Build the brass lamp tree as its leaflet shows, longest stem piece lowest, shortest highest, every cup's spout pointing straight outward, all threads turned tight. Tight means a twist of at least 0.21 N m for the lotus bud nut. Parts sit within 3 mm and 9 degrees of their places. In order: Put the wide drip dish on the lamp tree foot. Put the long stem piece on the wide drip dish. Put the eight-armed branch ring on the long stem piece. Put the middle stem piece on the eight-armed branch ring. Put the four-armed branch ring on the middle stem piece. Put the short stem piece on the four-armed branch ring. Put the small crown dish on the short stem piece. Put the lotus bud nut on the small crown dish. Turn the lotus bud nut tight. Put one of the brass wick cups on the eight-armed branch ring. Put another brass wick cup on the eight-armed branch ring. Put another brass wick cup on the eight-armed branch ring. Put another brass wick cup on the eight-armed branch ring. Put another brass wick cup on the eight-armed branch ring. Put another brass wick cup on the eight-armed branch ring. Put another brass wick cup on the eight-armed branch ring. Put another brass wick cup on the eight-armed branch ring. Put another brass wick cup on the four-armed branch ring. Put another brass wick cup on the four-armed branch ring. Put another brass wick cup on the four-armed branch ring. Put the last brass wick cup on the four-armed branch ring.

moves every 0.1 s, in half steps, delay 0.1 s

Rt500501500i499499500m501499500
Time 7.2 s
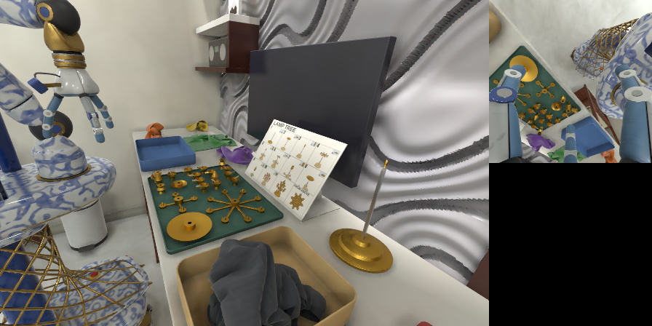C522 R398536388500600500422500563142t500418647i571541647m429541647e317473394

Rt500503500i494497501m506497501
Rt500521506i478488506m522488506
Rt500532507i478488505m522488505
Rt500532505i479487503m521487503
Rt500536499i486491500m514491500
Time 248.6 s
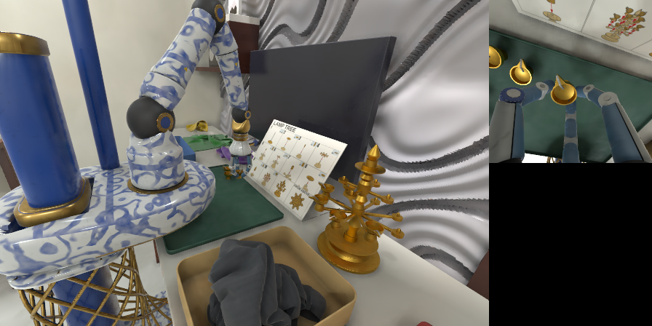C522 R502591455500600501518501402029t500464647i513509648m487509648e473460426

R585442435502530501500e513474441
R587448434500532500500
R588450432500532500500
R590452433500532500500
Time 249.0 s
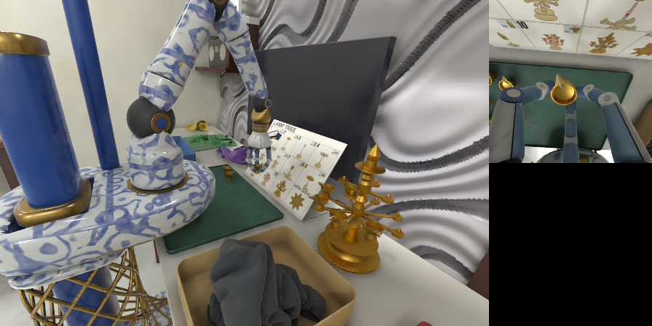C522 R519580443500600502497502400029t500464647i513509648m487509648e476455414

R591452431500532500500
R591454431500532500500
R591454431501534498500
R590454433501534498500
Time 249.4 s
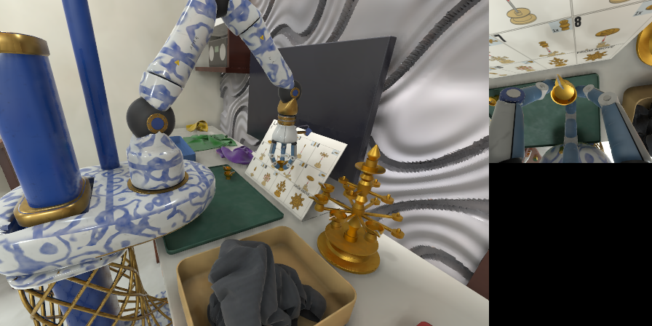C522 R540570428500600503472503404029t500464647i513509648m487509648e480455408

R590454433501532498500
R591456431500532500500
R590456433500534500500
R592458434501536498500
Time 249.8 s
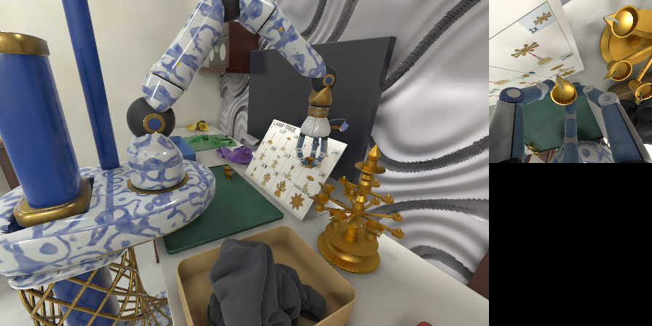C522 R560560413501600504449504414029t500464647i513509648m487509648e488459404

R594460435501536498500
R596464435501536498500
R596472433502540496500
R594480428502542494500
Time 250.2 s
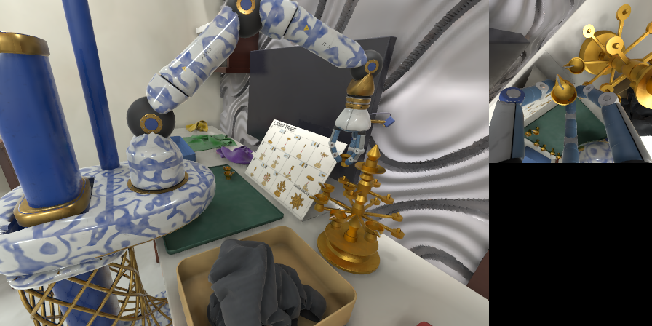C522 R581552399502600504426505433029t500464647i513509648m487509648e501469401

R589496420502544494500
R581512412502546494500
R566534412500536496500
R551552417498520499500
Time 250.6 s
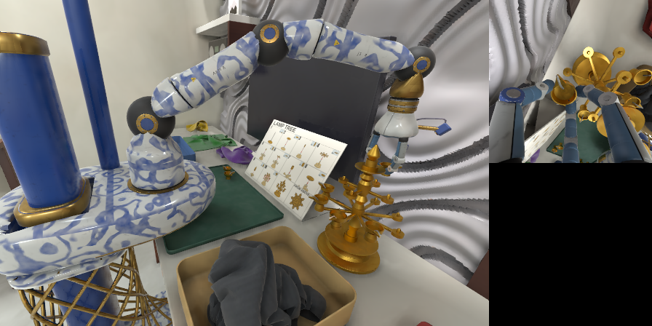C522 R599554380506600504409507459029t500464647i513509648m487509648e515486391

R529558430498494504500
R507558440497472507500
R494540461496470505500
R489522478497476503500
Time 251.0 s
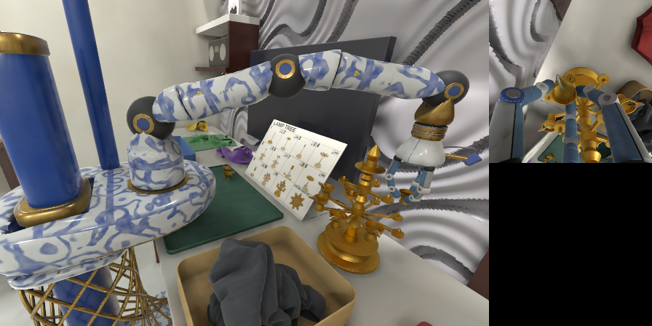C522 R602566367501600502415502448029t500464647i513509648m487509648e522500381

R493510491497486501500
hold
R500500500
hold
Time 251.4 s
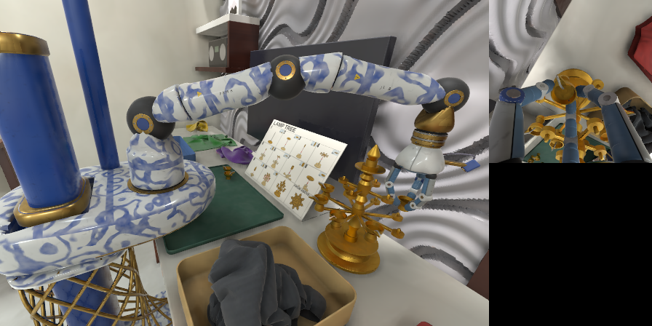C522 R601567366500600501418501443029t500464647i513509648m487509648e521500381

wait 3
R499500502
R498504504497500501500
R497508507497500503500
R498512510497500503500
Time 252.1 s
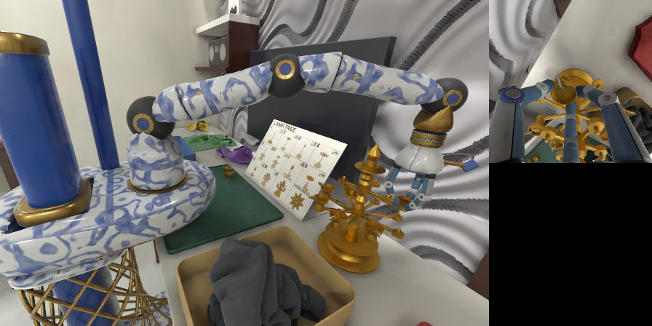C522 R601568367499600500418499443029t500464647i513509648m487509648e522500382

R499516508
R498518504
R497516501500498500500
R500514500
